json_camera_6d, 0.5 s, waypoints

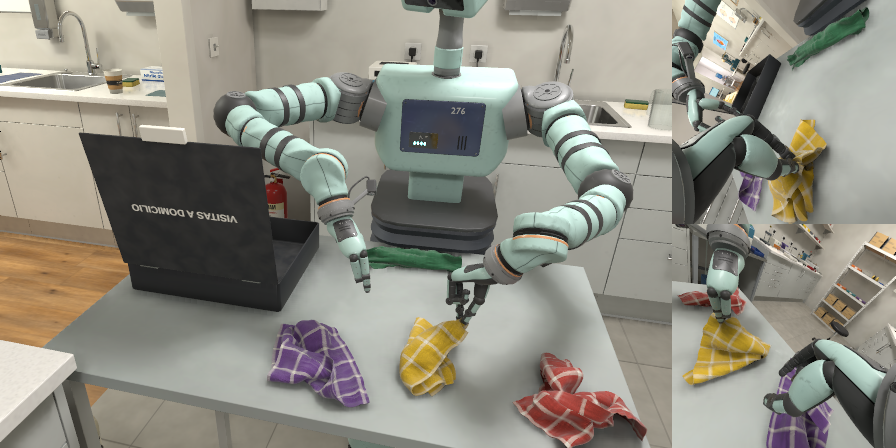R 50 98 901, 25 86 45, 14 42 -89, 18, tips 13 18 104, 13 61 105, 5 37 62. L 214 156 874, -11 94 32, 76 29 -58, 0, tips 12 -31 105, 15 -42 105, 5 -38 53. Base. Camera 598, 1 -90 -43
{"right": {"position": [0.050, 0.098, 0.901], "rotation": [0.958, -0.287, 0.018, 0.144, 0.424, -0.894], "gripper": 0.018, "thumb": [0.013, 0.018, 0.104], "index": [0.013, 0.061, 0.105], "middle": [0.005, 0.037, 0.062]}, "left": {"position": [0.214, 0.156, 0.874], "rotation": [0.637, -0.182, 0.750, 0.763, 0.289, -0.578], "gripper": 0.000, "thumb": [0.012, -0.031, 0.105], "index": [0.015, -0.042, 0.105], "middle": [0.005, -0.038, 0.053]}, "base": [0.000, 0.000, 0.000]}

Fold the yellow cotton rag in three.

{"right": {"position": [0.050, 0.098, 0.901], "rotation": [0.958, -0.287, 0.018, 0.144, 0.424, -0.894], "gripper": 0.018, "thumb": [0.013, 0.018, 0.104], "index": [0.012, 0.061, 0.105], "middle": [0.005, 0.037, 0.063]}, "left": {"position": [0.221, 0.093, 0.855], "rotation": [0.393, -0.319, 0.862, 0.918, 0.182, -0.351], "gripper": 0.000, "thumb": [0.014, -0.049, 0.099], "index": [0.018, -0.027, 0.098], "middle": [0.005, -0.037, 0.053]}, "base": [0.000, 0.000, 0.000]}
